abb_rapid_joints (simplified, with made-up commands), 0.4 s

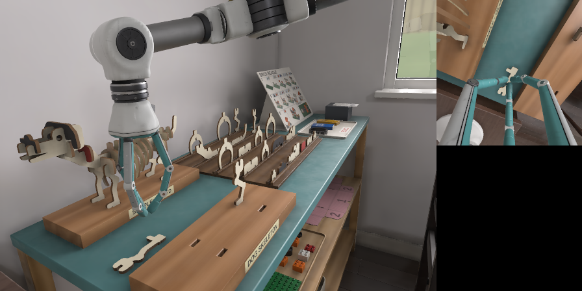R joints 77 15 -89 54 -100 80 73, 642 -24 77, 0 0 -100, -83 55 0, 5, tips 0 -9 200, 8 4 200, -8 4 200. Torso joints 455. Base. Camera 471 459 342, 6 -95 -29, -100 -4 -5
MoveAbsJ [76.6,15.0,-89.0,54.0,-99.6,80.1,73.2], v10, fine, tool0;
g_MoveTo 5.1;
Set_thumb [0.0,-9.3,199.7];
Set_index [7.5,4.3,199.7];
Set_middle [-7.7,4.3,199.6];
Set_torso [455.4];
Set_base [0.0,0.0,0.0];

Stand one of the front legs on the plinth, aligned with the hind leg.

MoveAbsJ [75.1,13.3,-89.7,53.4,-100.4,78.6,72.1], v80, fine, tool0;
g_MoveTo 5.0;
Set_thumb [0.0,-9.1,199.7];
Set_index [7.8,3.9,199.5];
Set_middle [-8.3,4.4,199.7];
Set_base [0.0,-0.2,0.0];
